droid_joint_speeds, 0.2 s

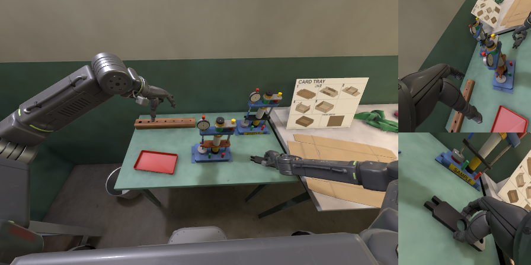R joints 64 67 -116 96 4 -39 112, 462 -401 15, 6 -1 -100, 94 -33 6, 35, tips 13 15 105, 21 63 106, 5 63 106, -8 36 47, -19 35 42. L joints 78 47 -64 114 74 -75 24, 508 106 363, 0 0 -100, -76 65 0, 81, tips 13 10 103, 20 -88 104, 6 -89 105, -8 -33 56, -18 -33 50. Torso joints 783. Base. Head -3 50. Camera 131 -5 688, 64 -3 -77, -5 -100 0

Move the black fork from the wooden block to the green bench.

[-0.01, -0.01, 0.00, -0.01, -0.01, 0.00, 0.01, 0.72, -0.007, -0.111, 0.028, 0.005, 0.050, 0.010, 0.002, 0.056, 0.016, 0.000, 0.000, 0.000, 0.000, 0.000, 0.000, 0.00, 0.00, 0.00, 0.00, 0.00, 0.00, 0.00, 0.20, 0.000, -0.043, 0.003, 0.000, 0.051, 0.002, 0.000, 0.048, 0.000, 0.000, 0.000, 0.000, 0.000, 0.000, 0.000, 0.000, 0.000, 0.000, 0.00, 0.00, 0.00]
